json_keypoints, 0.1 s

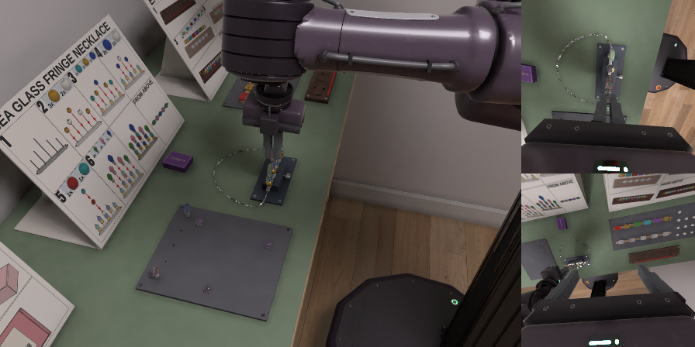R 539 -166 360, 0 0 -100, 0 -100 0, 110. L 435 59 95, 0 0 -100, -100 -9 0, 6. Camera 206 757 724, 25 -68 -68, -94 -35 1
{"right": {"points": [539.5, -165.8, 480.5, 539.4, -100.8, 360.4, 539.3, -230.8, 360.5]}, "left": {"points": [435.8, 59.3, 215.2, 422.6, 57.9, 95.3, 448.3, 60.2, 95.2]}}

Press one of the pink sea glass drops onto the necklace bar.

{"right": {"points": [539.5, -165.8, 480.4, 539.5, -100.9, 360.4, 539.2, -230.9, 360.4]}, "left": {"points": [435.6, 59.0, 208.0, 425.5, 57.9, 88.0, 445.4, 59.7, 88.0]}}
